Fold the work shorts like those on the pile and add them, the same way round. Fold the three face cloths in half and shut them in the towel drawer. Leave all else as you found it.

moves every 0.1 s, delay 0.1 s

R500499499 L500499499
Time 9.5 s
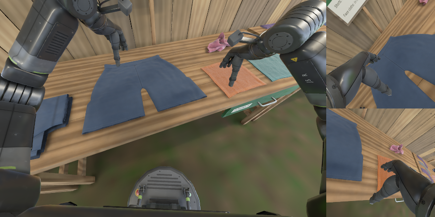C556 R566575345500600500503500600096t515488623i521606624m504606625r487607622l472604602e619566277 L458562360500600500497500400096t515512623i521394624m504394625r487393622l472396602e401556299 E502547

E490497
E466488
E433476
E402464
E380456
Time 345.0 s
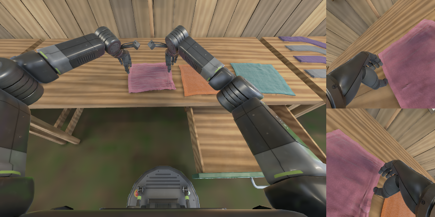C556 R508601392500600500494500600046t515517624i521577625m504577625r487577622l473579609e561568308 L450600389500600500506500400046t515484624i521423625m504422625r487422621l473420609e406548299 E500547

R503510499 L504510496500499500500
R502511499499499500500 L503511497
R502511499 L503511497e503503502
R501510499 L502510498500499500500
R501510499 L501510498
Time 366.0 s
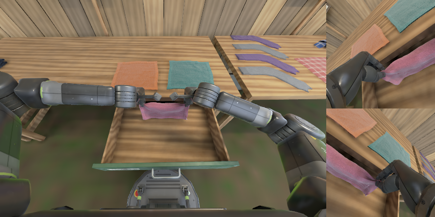C556 R531617338500600505498495600002t517535624i521552626m504551626r487547622l472548609e605586285 L473617338500600505502505400001t515462625i521446627m502447626r487453622l473451609e397553295 E500547

L499499499
hold
hold
hold
hold
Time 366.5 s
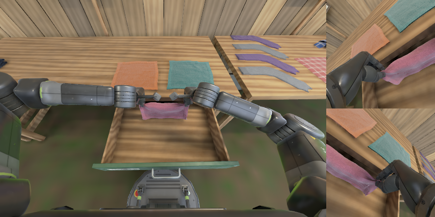C556 R531617339500600505498495600002t517535624i521552626m504551626r487547622l472548609e605586285 L473617338500600505502505400001t515462625i521446627m502447626r487453622l473451609e397553295 E500547

hold
hold
hold
hold
hold
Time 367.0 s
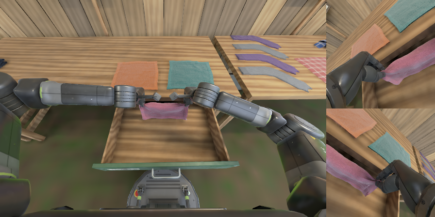C556 R531617339500600505498495600002t517535624i521552626m504551626r487547622l472548609e605586285 L473617338500600505502505400001t515462625i521446627m502447626r487453622l473451609e397553295 E500547

hold
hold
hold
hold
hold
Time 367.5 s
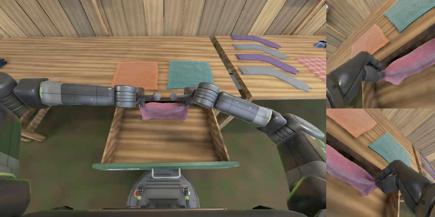C556 R531617339500600505498495600002t517535624i521552626m504551626r487547622l472548609e605586285 L473617338500600505502505400001t515462625i521446627m502447626r487453622l473451609e397553295 E500547

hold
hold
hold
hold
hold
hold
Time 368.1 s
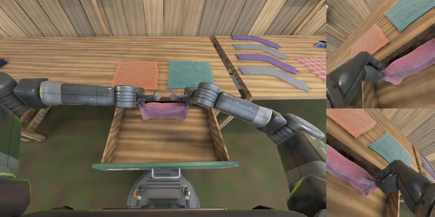C556 R531617339500600505498495600002t517535624i521552626m504551626r487547622l472548609e605586285 L473617338500600505502505400001t515462625i521446627m502447626r487453622l473451609e397553295 E500547

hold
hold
R500500495501500500500 L500500495
R501501490 L500501491
R501503485501500500500 L500503486501501500500
R501504483501501500500 L500504483502501500500
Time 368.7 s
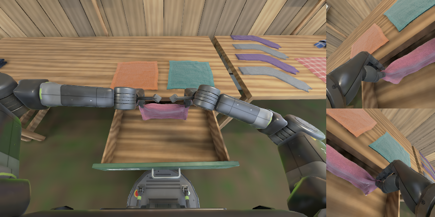C556 R531617336500600506498494600002t517535624i521552626m504551626r487547622l472548609e605586284 L473617336500600505502505400001t515462625i521446627m502447626r487453622l473451609e397553294 E500547

R501506483502501500500e505502494 L500506481
R500507482 L500507482501500500500
R500507482501500500500 L501507483501500500500e500505500
R500508483501500500500 L501508483501500500500e500506500
R500508484 L501508483501500500500e500507500
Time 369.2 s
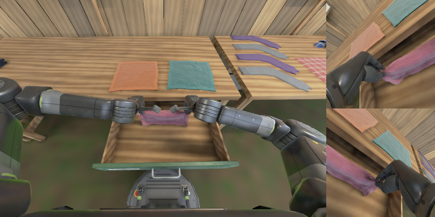C556 R531621328500600508499492600002t517535624i521552626m504551626r487547622l472548609e608588281 L473621327500600508501508400001t515462625i521446627m502447626r487453622l473451609e396556294 E500547

R500509483501500500500 L500510483501500500500m503513493e501508500
R500510484501500500500 L500510484501500500500e501508500
R500511484 L500511485501500500500e502509500
R500511485501500500500 L500511485501500500500e502510500
R500511485 L500511485501500500500
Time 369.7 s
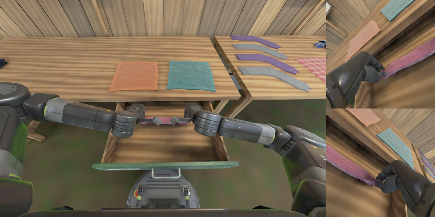C556 R531626321500600510499490599002t517535624i521552626m504552626r487547622l472548609e609591277 L473626320500600510501510400001t515462625i521446627m503447626r487453622l473451609e397560294 E500547

R500512486501500500500 L500511485501500500500
R500512486501500500500 L500511486501500500500
R500512486501500500500 L499512486501500500500
R500512486501500500500 L500512486501500500500
R500511486501500500500 L500511485501500500500
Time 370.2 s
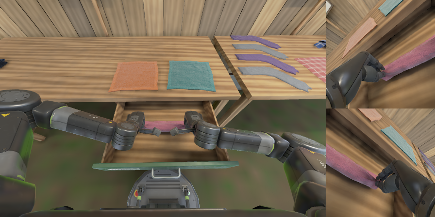C556 R531633314500599512499488599002t517535624i521552626m504552626r487547622l472548609e610596272 L473633313500599512501512401001t515462625i521445627m503447626r487453622l473451609e398567293 E500547

R500511485501500500500 L500512485501500500500
R500511485501500500500 L500511485e505510501
R500511485501500500500 L500511485501500500500
R500511485501500500500 L500511485
R500511485501500500500 L500511485501500500500
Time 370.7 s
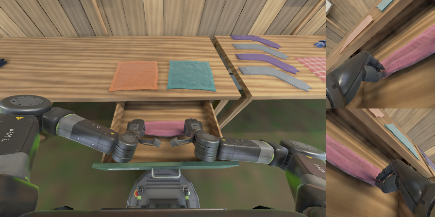C556 R531638307500599513499487599002t517535624i521552626m504552626r487547622l472548609e611598268 L473638306500599513501513401001t515462625i521445627m503447626r487453622l473451609e399572293 E500547

R500512485501500500500 L500511485
R500511485501500500500e501504492 L500511485501500500500
R500510486501500500500e501503493 L500510487501500500500
R500509488501500500500e500503494 L500509488
R500508490501500500500 L499508490501500501500
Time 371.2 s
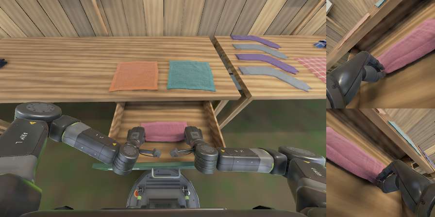C556 R531644301499599515499485599002t517535624i521552626m504552626r487547622l472548609e611601264 L474644300500599515501515401001t515462625i521445627m503447626r487453622l473451609e401579292 E500547

R500506492 L500506492
hold
hold
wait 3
Rt503536482i498478489m501489494r500502500l499503501 L499499499501500499500t505462479i498523489m502510494r500497500l499498500
R500498499t501516493i499496497m500504498r500508500l498513502 L499498498t502484493i499506497m501497498r500492500l497488502
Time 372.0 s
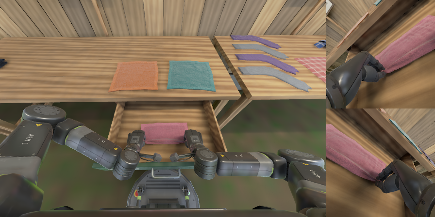C556 R531646298500599516499484599002t517535624i521552626m504552626r487547622l472549609e611602262 L474646297500599515501515401001t515462625i521445627m503447626r487453622l473451609e403582292 E500547

R499498498499499499500t499491500i500517500m499522501r499524501l499525501 L500499498499500500500t500513499i500486500m501481500r499473502l498475501
R499498498498499499500t498480501i500521500m499524499r499525500l501526499 L500499498498500500500t499524500i499484499m500477500r499473500l500476500
R500499499497500500500t499476501i500520499m500520499r501518500 L500499499498500500500t500526500i500478498m500479500r501480499l502485499
R500499499t499485501i500513499m500509499r501510499l502509499 L500498499498500500500t500515500i500486499m500491499l502492499
R500498498498500500500t500496500i500505499m500502500 L500498499497500500500t500504499i500493499m500498499r501497500l501495499
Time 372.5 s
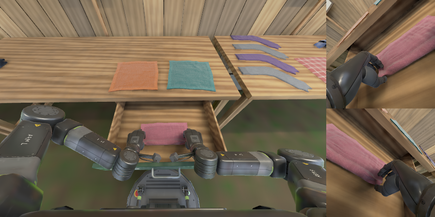C556 R531646298500599514498486599039t515520625i521572626m504575626r487573622l472576610e611602262 L473646297500599514501514401038t515480625i521429626m504424626r487425622l471425610e402582291 E500547

R500498498497500500500 L499498499497500500500t500499500i500499500m500501500
R501498499497500500500 L499498499498500500500i500501500e499495502
R501498499497500500500r500501500 L499498499498500500500
R501498499497500500500 L499498499496500500500
R501497500496500500500 L499497500495500500500
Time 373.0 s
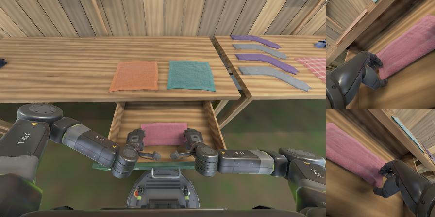C556 R531646297500600508498491600046t515516625i521577625m504577626r488577622l473580610e612601263 L473645296500600509501509400046t515484624i521423625m504422625r488422622l472420609e401579292 E500547

R501494501495500500500 L499494501495500500500
R501491502495500500500 L499492501495500500500
R501488503494500500500 L498488503494500500500
R501485505493500500500 L498485505493500500500
R501482510494500500500 L498482510494500500500
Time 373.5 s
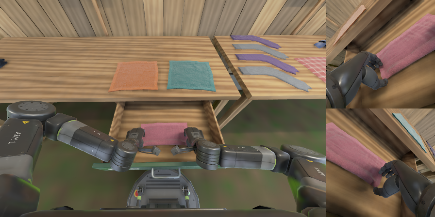C556 R532643297500600501498499600046t515516625i521577625m504577626r488578622l473580610e612600265 L473643296500600501501501400046t515484624i521423625m504422625r488422622l472420609e399576292 E500547

R502480516495500499500 L498480516495500500500e492476501
R502478522 L497477522e492473501
R502475527499500500500 L497475527e492473500
R502475529 L497475529e492478499
R502475529502500500500 L497476529502500500500e494481499
